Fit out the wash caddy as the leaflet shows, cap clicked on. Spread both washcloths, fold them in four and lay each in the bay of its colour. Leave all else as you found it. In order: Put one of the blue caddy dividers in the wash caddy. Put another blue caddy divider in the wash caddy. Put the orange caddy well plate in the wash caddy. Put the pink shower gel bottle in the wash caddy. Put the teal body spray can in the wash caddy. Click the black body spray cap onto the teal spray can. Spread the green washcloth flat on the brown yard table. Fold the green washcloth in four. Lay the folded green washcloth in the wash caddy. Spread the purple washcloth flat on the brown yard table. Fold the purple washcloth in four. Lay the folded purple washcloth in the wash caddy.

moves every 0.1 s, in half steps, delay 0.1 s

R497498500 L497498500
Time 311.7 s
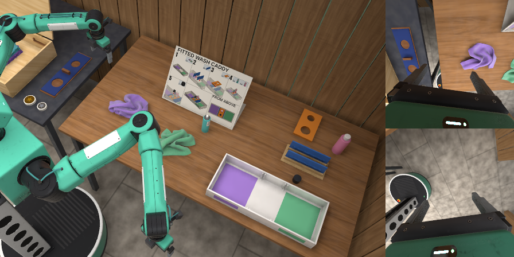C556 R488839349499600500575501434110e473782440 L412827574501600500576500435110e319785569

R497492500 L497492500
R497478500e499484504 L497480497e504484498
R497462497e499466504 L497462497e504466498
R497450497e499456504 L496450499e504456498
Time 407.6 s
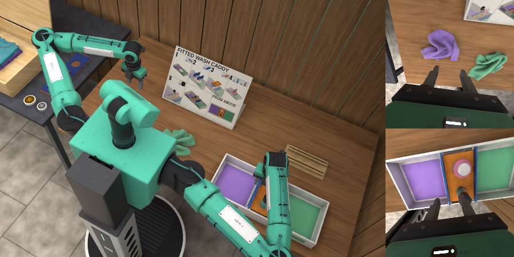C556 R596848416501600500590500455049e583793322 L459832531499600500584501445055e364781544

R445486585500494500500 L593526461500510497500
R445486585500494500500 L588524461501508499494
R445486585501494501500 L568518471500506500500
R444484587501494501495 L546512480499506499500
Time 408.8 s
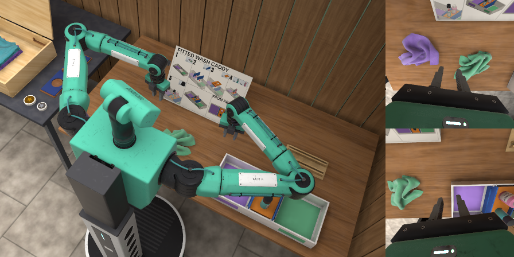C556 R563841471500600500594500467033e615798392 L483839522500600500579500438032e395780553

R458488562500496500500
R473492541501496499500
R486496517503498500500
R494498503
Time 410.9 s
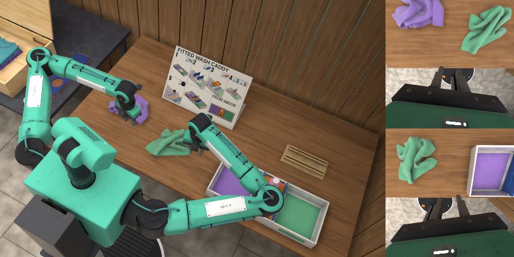C556 R526838445500600500595500469033e585798376 L453838484500600500579500438032e366780516

hold
hold
hold
hold
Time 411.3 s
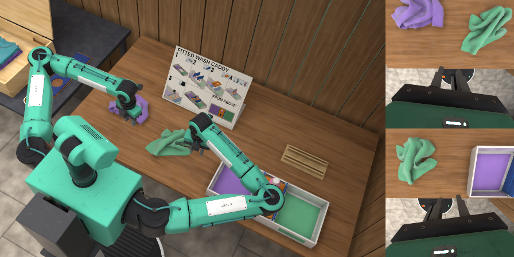C556 R527839446500600500595500469033e584798376 L454839485500600500579500438032e366780516

hold
hold
R496512510500494500500 L508514497
R489526520500488500500 L517532494
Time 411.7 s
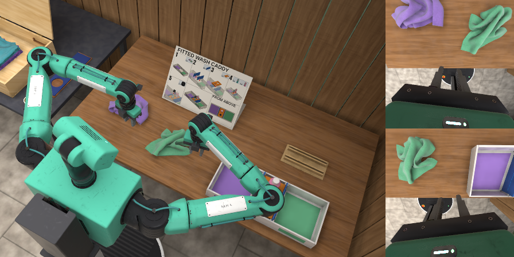C556 R527839446500600500595500470033e584798375 L454839485500600500579500438032e366780515

R484546537500480500500 L532560492
R482562552500474500500 L546582491
R480574560500470500500 L553594487
R478574562501468499500 L555594488e569548502
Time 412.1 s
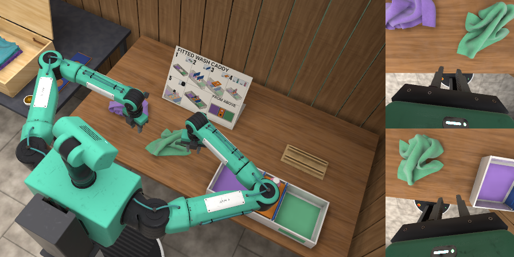C556 R524850455500600499599500485033e583802383 L462853483500600500579500438032e374787517

R478572559503468500500 L552590488
R477574560503466500500 L549588488
R478574559500468500500 L538568489
R479570557500470500500 L527546492
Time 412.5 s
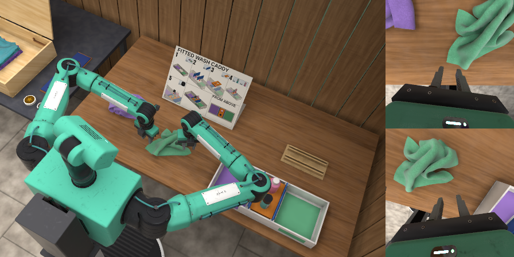C556 R519868470500600499599500511033e576812398 L474873481499600500579500438032e390799516

R483552544503476500500 L511520497
R487534529503484500500 L501506499
R493514513
R497504503501498499500
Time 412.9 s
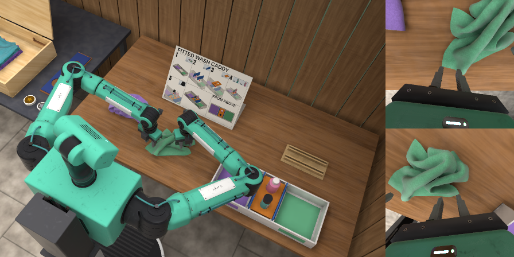C556 R517876476500600499597500523033e573816403 L475876480500600500579500438032e392801516

R500498500
hold
L499498499
hold
R499502499e501498501 L499502499
R499508499e500500503 L499510499e503502500
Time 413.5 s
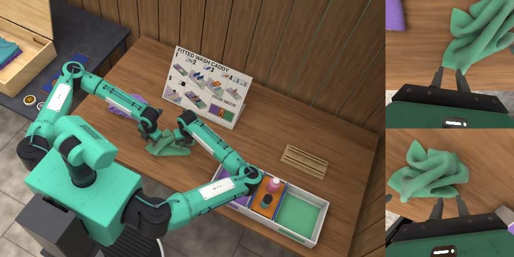C556 R517876477500600500597500524033e573816404 L475876480500600500579500438032e392801516

R499520499e497508503 L499520499
R499532499e496514502 L499530499
R499540499 L497540497
R499542499 L499542499
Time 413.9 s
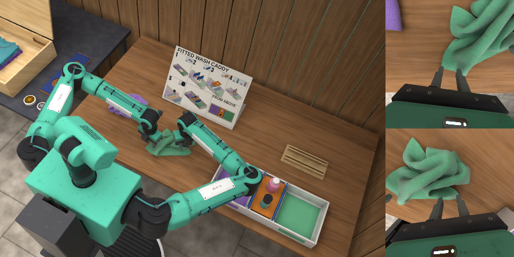C556 R517881477500600500597500524033e573817404 L475880480500600500579500438032e392803516

R496536499 L499536499
R497526497 L499526499
R499514499 L499514499
R499504499500500500497
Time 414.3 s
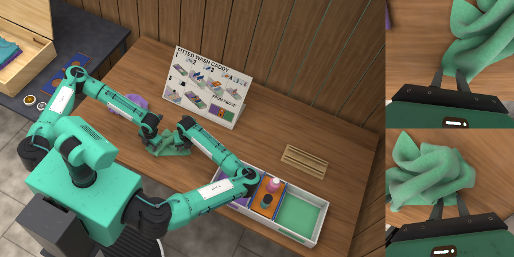C556 R517888477500600500597500524033e572821404 L475888480500600500579500438032e393807515

L499500499
R499502499500500500490
hold
R501500499500500500510
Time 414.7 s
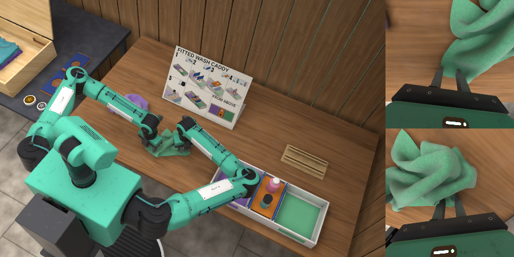C556 R517889477500600500597500524023e572821404 L475889480500600500579500438032e393808515

hold
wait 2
R499502499
L499502499
R499502499 L499504499
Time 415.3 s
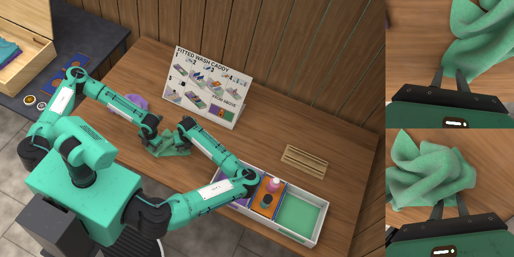C556 R517889477499600500597501524033e572821403 L475889480500600500579500438032e393808515

L499504499
R499504499 L499504499
hold
R499504499501500499490 L499504499500500500490
hold
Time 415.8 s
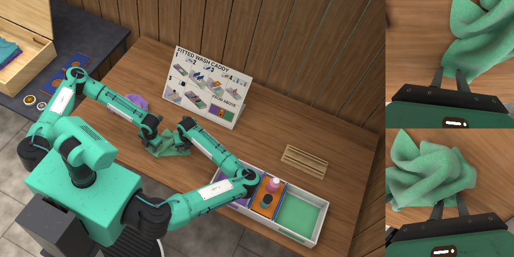C556 R517889477499600500597501524032e572821403 L475890480500600500579500438032e393808515

R501504499499500499497
L497504500500500500497
hold
hold
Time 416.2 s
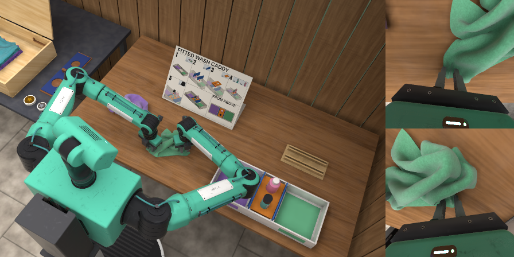C556 R517889477499600500597501524021e572822403 L475890480500600500579500438020e393808515

R501504499500500497490 L499504499500500500491
hold
hold
R501502499500502500500
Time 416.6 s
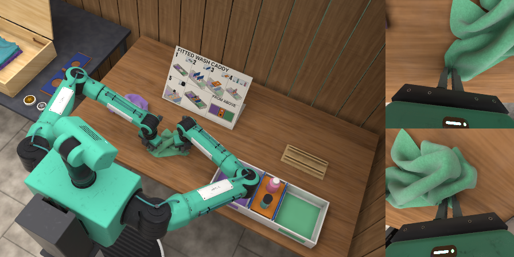C556 R517889477500600500597500525012e572821404 L475890480500600500579500438011e393809515

R500502500500502500494 L499506499500500500495
R500504500500500500494 L499504499500500500495
R499504499
hold
hold
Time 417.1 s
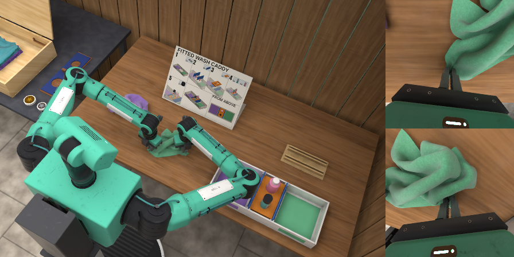C556 R517889477499600500597501524006e572822403 L475890480500600500579500438005e393809515

L499504499500500500490
hold
hold
hold
hold
hold
hold
hold
hold
hold
hold
hold
hold
hold
hold
hold
hold
hold
hold
hold
L499506499
hold
L499504499
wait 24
R503490503499504499500 L502490507
R506472508499510499500 L506472517500498500500
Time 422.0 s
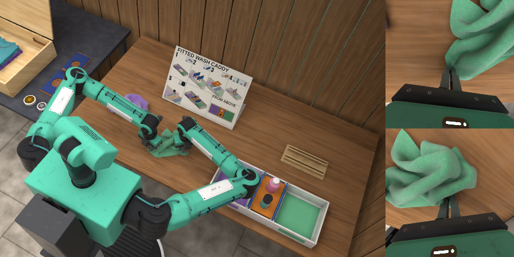C556 R517889477499600500597501524006e572822403 L475890480500600500579500438004e393809515

R510446515501516499490 L511446529500496500500
R515426519501522499500 L514424538501494501500
R518414522500524500500 L518414542501494501500
R519414523499526499500 L520412543500494500500e500452503
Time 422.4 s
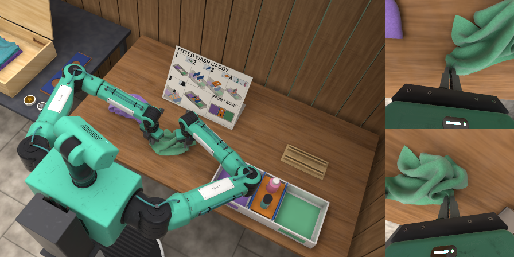C556 R519879480500600500599500514004e572817404 L478880486500600500580500440004e392803516

R519410526499526499500e499478510 L519410547500494500500e500450500
R521408528500526500500e496454519 L519408550500494500500e501452499
R522408529500526500500 L522408553501494501500
R527404533500528497500 L523404557501494501500
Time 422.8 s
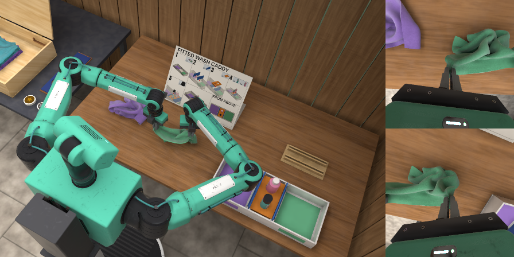C556 R524861485500600500600500495004e572810407 L482861496500600499583500444004e392793516

R525412534499526499500 L525410559501494499500
R527414539500524500500 L525414561501494499500
R528420540501524499500 L525422561500494500500e525464491
R530426541501522499500 L528426564501494501500
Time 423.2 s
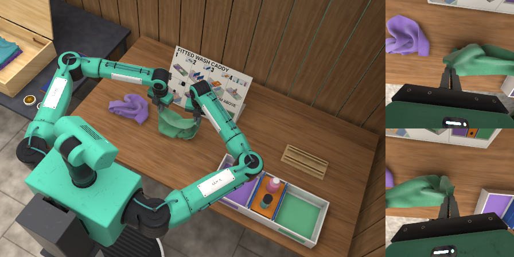C556 R530842493500600499597500477004e571800411 L487842509500600500585500447004e394785515

R531430543501520499500 L529430565503494500500
R531432546500520500500e474460533 L528432567501494499500
R533434547500520500500e471458534 L528434567501496499500
R530438544501518499500 L526438566503496500500
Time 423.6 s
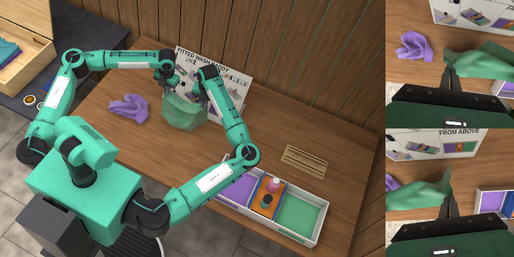C556 R537828502500600499593500462004e567792417 L493827523500600499587500451004e400778512

R524454533501514499500 L520452549503496500500
R515468522501508499500 L514468532
R506482511 L505484515
hold
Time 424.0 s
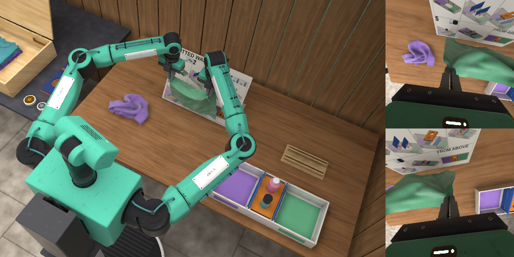C556 R542818510500600499588500453004e562786422 L498817533500600500588500452004e408775509

hold
hold
R500498497500502500500 L499498499500498500500
hold
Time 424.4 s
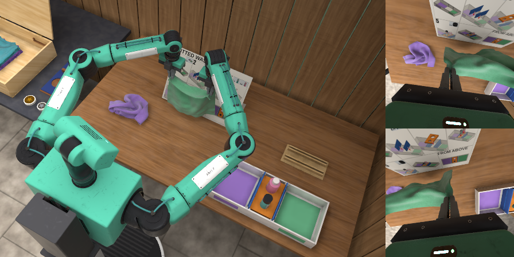C556 R542817510500600500588500453004e561785423 L498817534500600500588500452004e408774509

hold
hold
hold
hold
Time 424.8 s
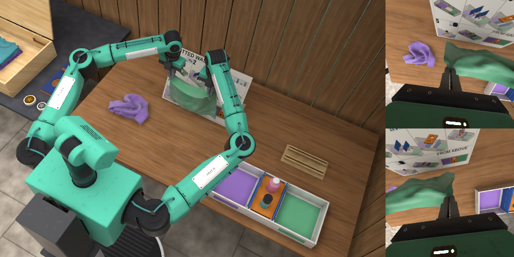C556 R542817510500600499588500452004e561786423 L498817534500600500588500453004e409774509

hold
hold
hold
hold
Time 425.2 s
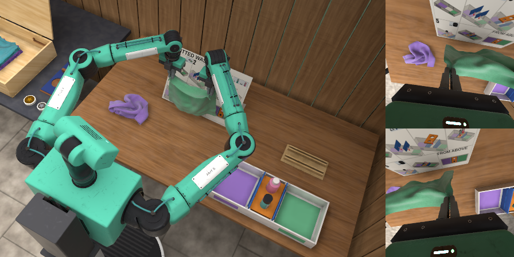C556 R542817510500600499588500452004e561786423 L498817534500600500588500453004e409774509

hold
hold
hold
hold
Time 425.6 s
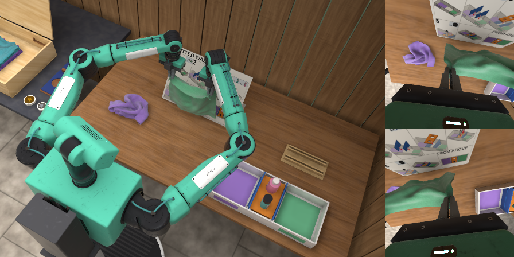C556 R542817510500600499588500452004e561786423 L498817534500600500588500453004e409774509

hold
hold
hold
hold
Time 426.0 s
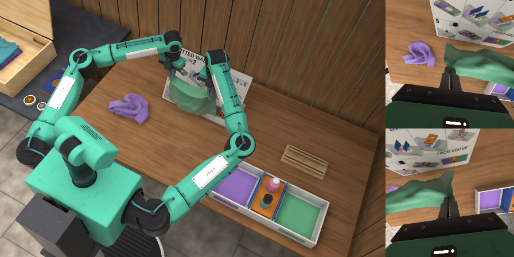C556 R542817510500600499588500452004e561786423 L498817534500600500588500453004e409774509

hold
hold
hold
hold
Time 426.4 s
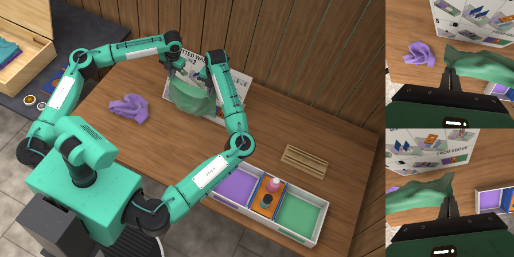C556 R542817510500600499588500452004e561786423 L498817534500600500588500453004e409774509

hold
hold
hold
hold
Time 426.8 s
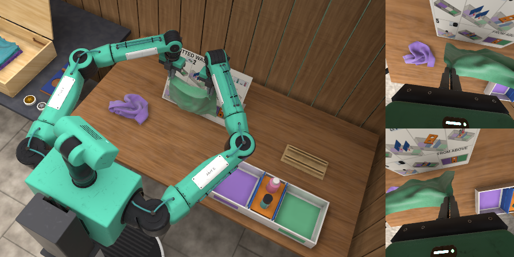C556 R542817510500600499588500452004e561786423 L498817534500600500588500453004e409774509

hold
hold
hold
hold
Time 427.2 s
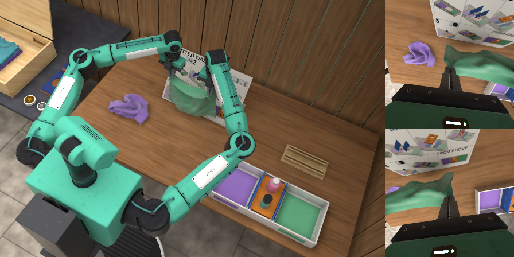C556 R542817510500600499588500452004e561786423 L498817534500600500588500453004e409774509

hold
hold
hold
hold
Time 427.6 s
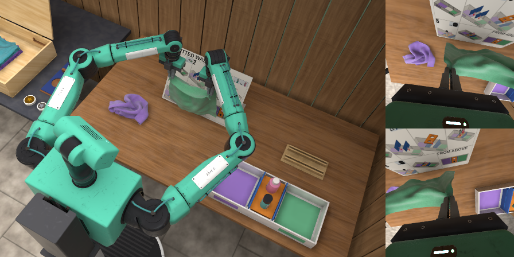C556 R542817510500600499588500452004e561786423 L498817534500600500588500453004e409774509

hold
hold
hold
hold
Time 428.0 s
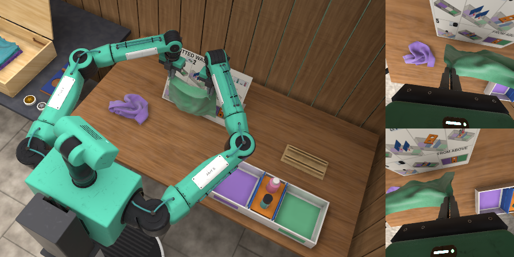C556 R542817510500600499588500452004e561786423 L498817534500600500588500453004e409774509

hold
hold
hold
hold
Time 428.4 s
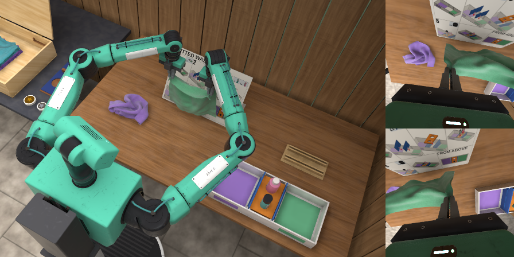C556 R542817510500600499588500452004e561786423 L498817534500600500588500453004e409774509

hold
hold
hold
hold
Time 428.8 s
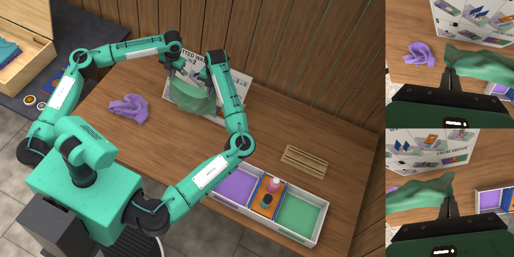C556 R542817510500600499588500452004e561786423 L498817534500600500588500453004e409774509

R497500497 L497500497
R494514492 L493514490
R491532483 L488534483e488514508
R486558468 L481560471e476524514
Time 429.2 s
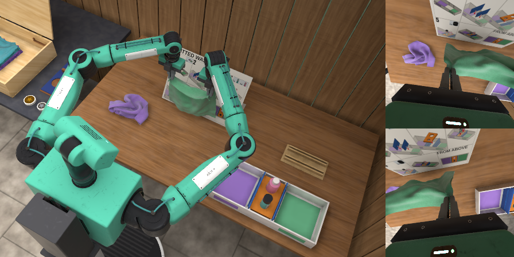C556 R542819509500600500588500452004e562786422 L497819533500600500588500453004e408775509

R480578457 L472578460e467536518
R474586443 L466588446e460544520
R465584435 L461586436e460540517
R462576429 L461576431497502500500
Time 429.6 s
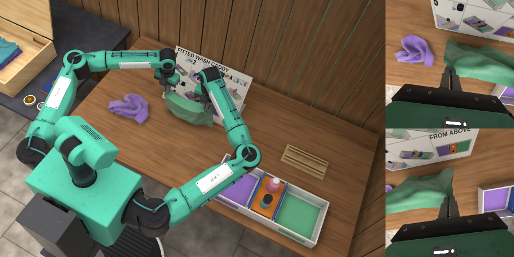C556 R538835500500600500588500452004e568795415 L492836525500600501588501453004e400781513

R461572428 L459572426
R461568428e521536460 L461568428
R461570428e517530464 L461570428
R462568429e516536463 L459568429
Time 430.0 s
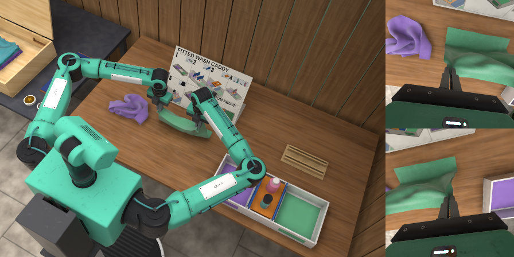C556 R530851485501600500588500452004e574804406 L484851510500600500588500452004e392788516

R462568429e512538467 L459568429
R462568429 L459566429
R461568428 L461570428
R462566429 L461568431
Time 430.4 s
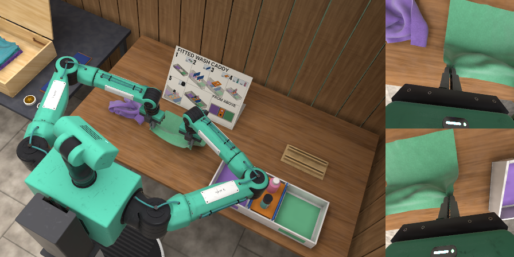C556 R522866471500600500588500452004e577811398 L476866495500600500588500452004e387795517

R461570428 L459568429e494532500
R464568433 L461566431
R467564436 L464562436
R471554446 L470554447
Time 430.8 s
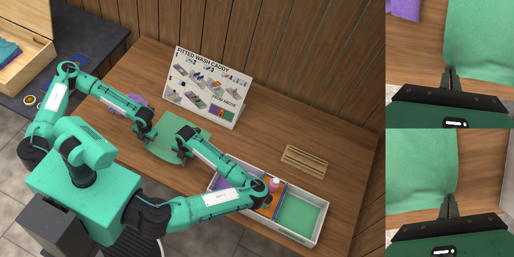C556 R514880457500600500588500452004e578819391 L469881481500600500588500452004e386802517

R477544457 L477544457
R482530472e500510494 L483532471
R489520482500500500510e500504497 L489520482500500500510
R495508490500500500504 L493508493500500500503
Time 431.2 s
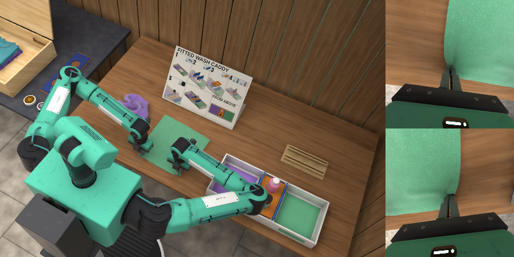C556 R510889449500600500588500452006e578824388 L464889473500600500588500452004e386809516

R500504494 L493502499500500500505
R504500496500500500509 L490502502
R507500496500500500521 L489502503500500500514
R508500494 L489502503
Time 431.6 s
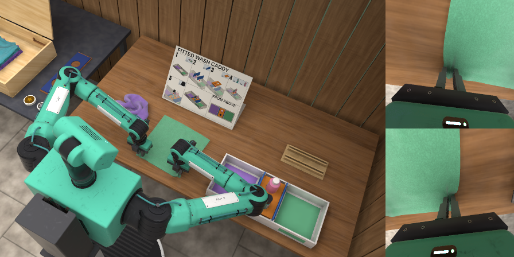C556 R511890448500600500588500452018e578824387 L463890473500600500588500452025e385809516

R508500494500500500505 L490502505499500501505
R507500496 L490502505
R504500496 L492502503
hold
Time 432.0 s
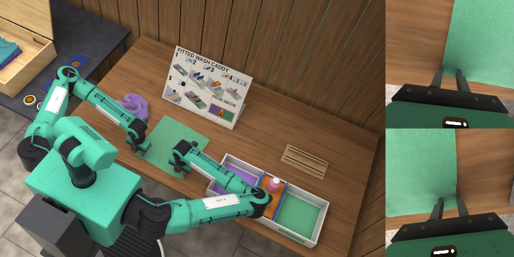C556 R512890447500600500588500452032e579823384 L462890474500600500588500452032e383809516

hold
hold
R500488500 L497490500
R500476497 L497478500
R499472499499496499500 L497472500500504500500
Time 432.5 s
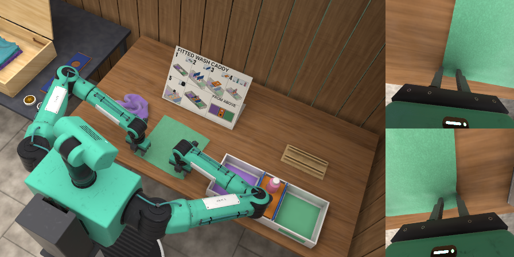C556 R513888447500600500588500452032e579823384 L462889474500600500588500452032e383809516

R499472499499492499500 L499472499500508500500
R499478499499482499500 L499476499501518501500
R499484499499472499504 L500482497501528501504e510478501
R497486497500460497500 L498486496501542501500
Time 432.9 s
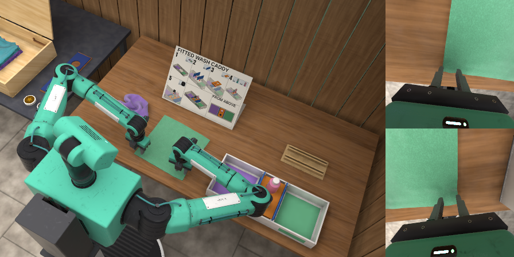C556 R512884446501600499592499461032e579820385 L462884474499600500583501444032e383806517

R497486497500448497506 L497488497503552503507
R497490497501434496500 L497490497503566503500
R497492497500426494500 L497492497504574501500
R497494497500424494500e500482511 L497496497504574501500e513478501
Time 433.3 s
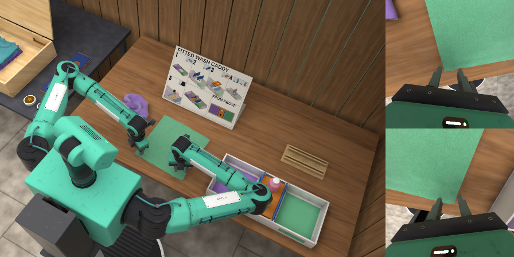C556 R512882446504600500600496501039e580818386 L462881474498600503553503415039e385801517

R497496497501430496504 L497498497504570501504
R497498497503438497500 L499496499504562501500
R497498497503444497500 L497496497503556500500
R496496499501446496500 L498496496503554500500
